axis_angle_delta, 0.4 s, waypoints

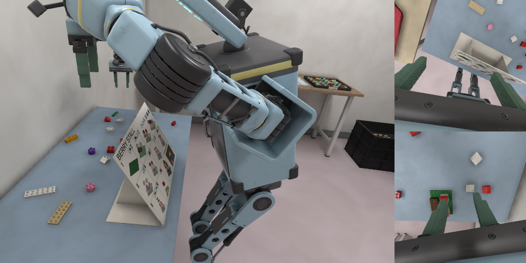R 453 -485 250, 1 1 -100, 100 4 1, 43. L 465 182 500, 0 0 -100, 2 -100 0, 110. Base. Camera 340 792 681, -21 -86 -47, -98 18 9

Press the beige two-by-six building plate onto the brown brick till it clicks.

right position: 0.0 -0.1 0.1; rotation: -0.05 -1.00 -0.02 0.5
left position: -0.1 -0.2 0.1; rotation: 0.59 0.69 -0.41 0.2
base: -1.5 2.8 6.0
